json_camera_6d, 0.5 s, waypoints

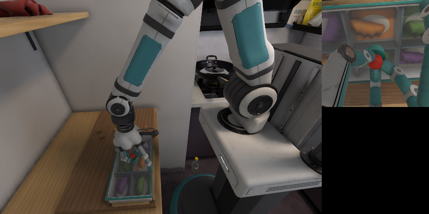R -115 190 583, 3 82 58, -82 35 -46, 14, tips 0 -14 145, 89 -29 145, 9 13 146, -9 12 146, -97 -32 142. Base. Camera 598, -3 -81 -59
{"arm": {"position": [-0.115, 0.190, 0.583], "rotation": [0.579, 0.458, -0.675, -0.815, 0.351, -0.461], "gripper": 0.014, "thumb": [0.000, -0.014, 0.145], "index": [0.089, -0.029, 0.145], "middle": [0.009, 0.013, 0.146], "ring": [-0.009, 0.012, 0.146], "little": [-0.097, -0.032, 0.142]}, "base": [0.000, 0.000, 0.000]}

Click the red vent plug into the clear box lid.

{"arm": {"position": [-0.115, 0.191, 0.584], "rotation": [0.579, 0.460, -0.673, -0.815, 0.347, -0.464], "gripper": 0.017, "thumb": [0.000, 0.016, 0.121], "index": [0.089, -0.029, 0.145], "middle": [-0.008, -0.011, 0.125], "ring": [0.008, -0.012, 0.125], "little": [-0.099, -0.033, 0.141]}, "base": [0.000, 0.000, 0.000]}
